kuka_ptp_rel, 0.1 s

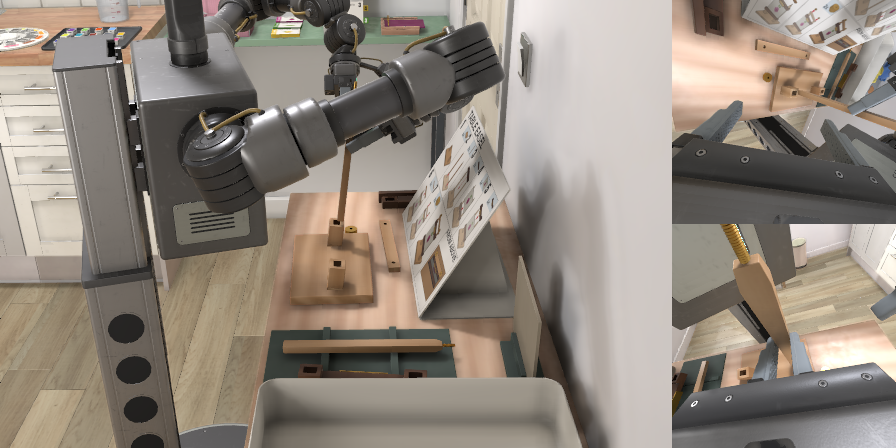R joints 109 2 -114 90 -25 74 -130, 345 64 238, -83 21 -51, 27 96 -3, 18. L joints 109 65 -98 129 -56 35 153, 375 234 206, -17 -62 -77, -19 -74 64, 110. Torso joints 655. Base. Camera -36 -1347 840, 21 86 -47, 97 -25 -3

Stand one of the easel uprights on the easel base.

R: PTP_REL {A1 -0.18, A2 -0.15, A3 0.02, A4 -0.25, A5 0.10, A6 0.23, A7 -0.11}
R: GRIP(0.0)
L: PTP_REL {A1 -0.02, A2 0.03, A3 -0.03, A4 -0.07, A5 -0.02, A6 0.04, A7 -0.12}
